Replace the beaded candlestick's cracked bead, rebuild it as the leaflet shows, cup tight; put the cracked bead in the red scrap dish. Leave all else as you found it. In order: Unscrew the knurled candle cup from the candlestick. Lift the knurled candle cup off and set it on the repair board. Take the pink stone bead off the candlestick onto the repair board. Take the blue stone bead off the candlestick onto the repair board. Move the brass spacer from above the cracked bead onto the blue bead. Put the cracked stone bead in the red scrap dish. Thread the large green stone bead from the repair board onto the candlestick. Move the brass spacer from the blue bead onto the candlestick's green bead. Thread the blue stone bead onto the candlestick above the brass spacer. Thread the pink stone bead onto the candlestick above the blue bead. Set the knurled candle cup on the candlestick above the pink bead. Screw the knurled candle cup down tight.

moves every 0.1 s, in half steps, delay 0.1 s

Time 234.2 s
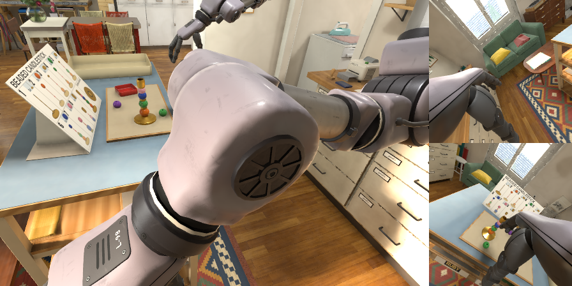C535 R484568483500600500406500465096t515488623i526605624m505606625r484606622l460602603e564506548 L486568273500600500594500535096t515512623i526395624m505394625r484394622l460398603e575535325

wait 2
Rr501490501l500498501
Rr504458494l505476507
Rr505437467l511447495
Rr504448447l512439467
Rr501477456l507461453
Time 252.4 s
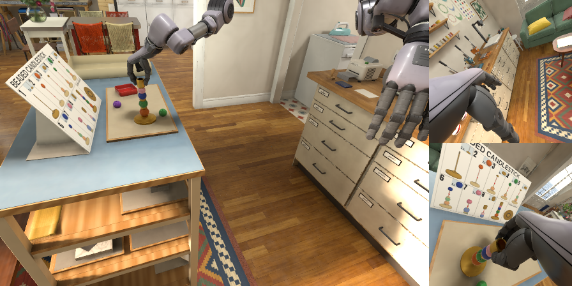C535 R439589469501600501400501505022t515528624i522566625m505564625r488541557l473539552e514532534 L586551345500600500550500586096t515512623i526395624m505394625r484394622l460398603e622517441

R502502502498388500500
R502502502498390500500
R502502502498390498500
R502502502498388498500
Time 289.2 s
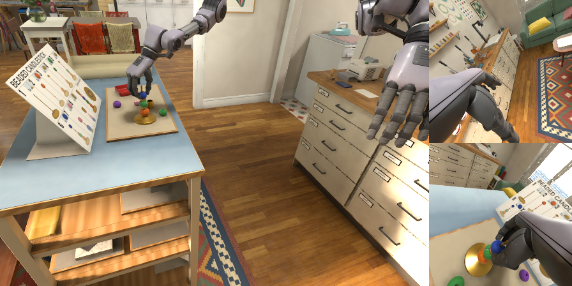C535 R439601469500600500435500424027t514526625i522568626m505567626r489540566l473538559e506532547 L586551345500600500550500586096t515512623i526395624m505394625r484394622l460398603e622518441

Rt501507498i500496499m500496499r500500499l500500499
Rt502513497i500494499m500495498r500500497l500500497
R502502500t502515497i499493499m500494498
Ri499492498m500493498r500500497
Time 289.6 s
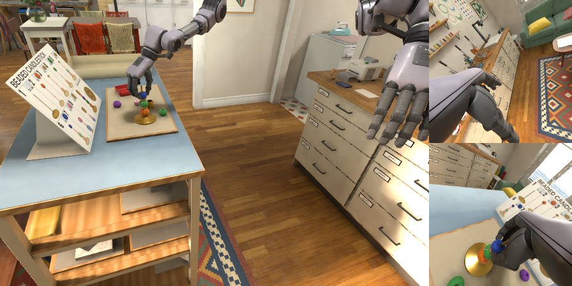C535 R439601469500600500435500424025t515527624i522568626m505566625r489540564l473538557e506532547 L586551345500600500550500586096t515512623i526395624m505394625r484394622l460398603e622518441

R500494500r500500497l500500498
R500480500t501514496l500500498
R500456500r500500497l500500498
R500432500r500501497l500501498
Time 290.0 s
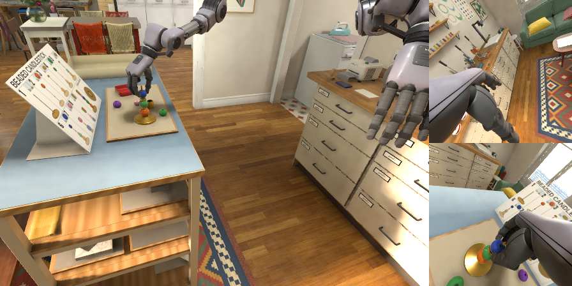C535 R440596469500600500435500424025t514527624i522567625m505566625r489540560l473538554e506532549 L586551345500600500550500586096t515512623i526395624m505394625r484394622l460398603e622518441

R500426500
R498432500r500501498l500501498
R489460506
R474498514r500501498l500501498
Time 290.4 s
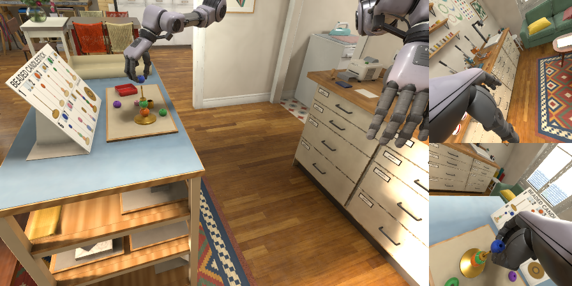C535 R439583470500600500435500424025t514527624i522567625m505566625r488541557l473539552e505532552 L586551345500600500550500586096t515512623i526395624m505394625r484394622l460398603e622518441

R459532520
R449562524
R449582526
R453590525
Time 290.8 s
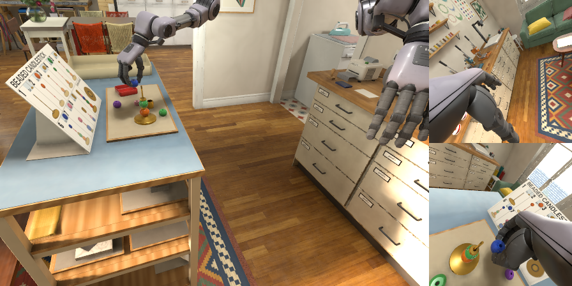C535 R430593474501600500435500424025t514527624i522567625m505566625r488542556l472540551e499531553 L586551345500600500550500586096t515512623i526395624m505394625r484394622l460398603e622518441

R461596522
R468600515
R479596509
R489582506
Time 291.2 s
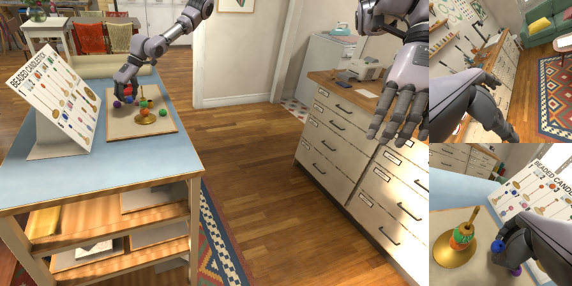C535 R421617479501600500435500424025t514527624i522567625m505566625r488542556l472540551e490529543 L586551345500600500550500586096t515512623i526395624m505394625r484394622l460398603e622518441

R494560503
R498536500
R502518500
R502508500
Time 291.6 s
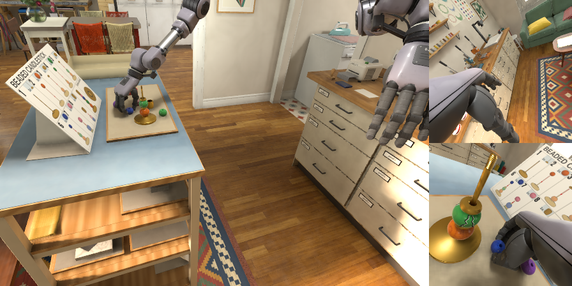C535 R421626479500600500435500424025t514527624i522567625m505566625r488542556l472540551e487527534 L586551345500600500550500586096t515512623i526395624m505394625r484394622l460398603e622518441

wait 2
Rt501507499i500496499m500497499
R502500500t500501500i500500501m500500501
Rt500499500i500501500m500501500
R502498500
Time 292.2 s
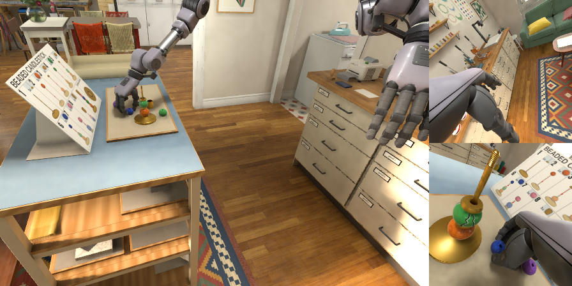C535 R421626479500600500435500424027t514525624i522568626m505567626r488542556l472540551e487527534 L586551345500600500550500586096t515512623i526395624m505394625r484394622l460398603e622518441

R500486500t500499499i500501499m500501499
R500472500t500499500i500501500m500501500
R502460500t500495500i500505500m500505500
R510452497t501492500i501508500m500509500r500499505l500499504
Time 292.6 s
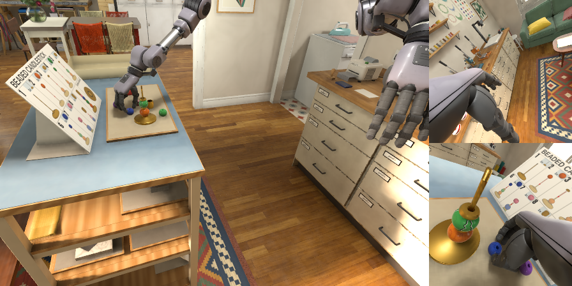C535 R421620479500600500435500424031t514523624i523570625m505568625r488542556l472540551e490529540 L586551345500600500550500586096t515512623i526395624m505394625r484394622l460398603e622518441

R523436489t501490500i501511500m500512500r500498506l501498505
R537424480r500499508l501498506
R547418475r500499505l500499504
R551416474r500500504l500500503
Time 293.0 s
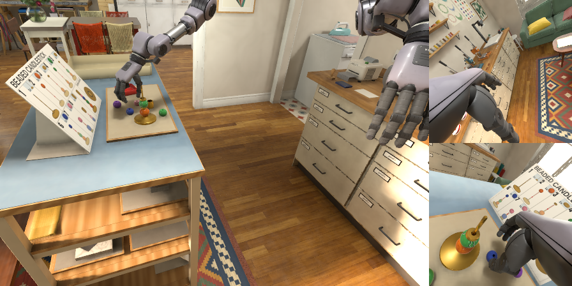C535 R427607476500600500435500424051t515514624i523580625m505580625r489540563l473538557e495530548 L586551345500600500550500586096t515512623i526395624m505394625r484394622l460398603e622517441

R551420474l500500502
R547428475
R537450480
R524472486
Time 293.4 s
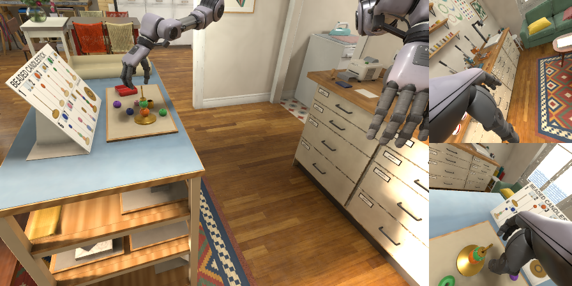C535 R437590471500600500435499424052t515513624i524581625m505580625r489540566l473538559e504532551 L586551345500600500550500586096t515512623i526395624m505394625r484394622l460398603e622518441

R511488492
hold
hold
hold
R500512500t500504500i500497500m500496500
